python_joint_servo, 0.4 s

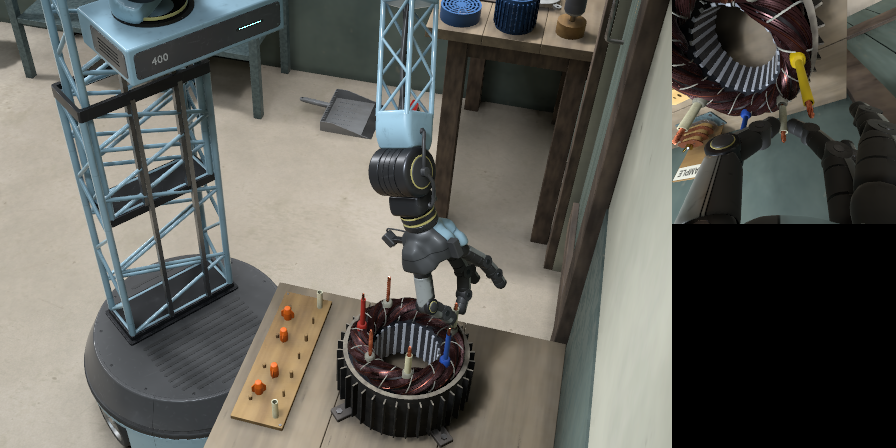R joints -38 64 -42 103 -72 -34 5, 822 118 1002, 43 13 -90, -17 98 6, 6, tips 0 -17 176, 30 94 177, 0 13 178, -30 95 176. Torso joints 759. Base. Camera 1484 -677 2140, -57 46 -68, 62 78 1
arm.servo_j([-0.668, 1.122, -0.727, 1.799, -1.254, -0.596, 0.087])
arm.gripper.move(0.006)
arm.move_thumb(0.000, -0.017, 0.176)
arm.move_index(0.030, 0.094, 0.177)
arm.move_middle(0.000, 0.013, 0.178)
arm.move_ring(-0.030, 0.095, 0.176)
torso.move(0.759)
base.move(0.000, 0.000, 0.000)

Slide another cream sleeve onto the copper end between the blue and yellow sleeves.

arm.servo_j([-0.667, 1.130, -0.724, 1.797, -1.240, -0.595, 0.077])
arm.gripper.move(0.008)
arm.move_thumb(0.000, -0.018, 0.176)
arm.move_middle(0.000, 0.014, 0.178)
